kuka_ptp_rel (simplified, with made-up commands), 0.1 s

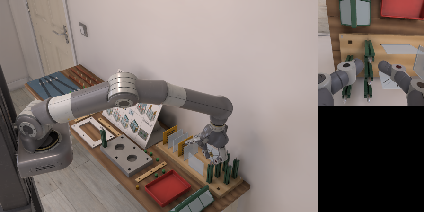R joints 30 61 32 64 -48 76 -133, 735 -143 997, -3 7 -100, -38 92 8, 24, tips 0 -25 176, 30 124 157, 0 23 178, -30 125 157. Torso joints 875. Camera 222 -1130 2026, 23 79 -57, 96 -29 -2

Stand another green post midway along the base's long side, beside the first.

PTP_REL {A1 0.06, A2 0.42, A3 -0.10, A4 0.46, A5 0.09, A6 -1.02, A7 0.52}
GRIP(24.0)
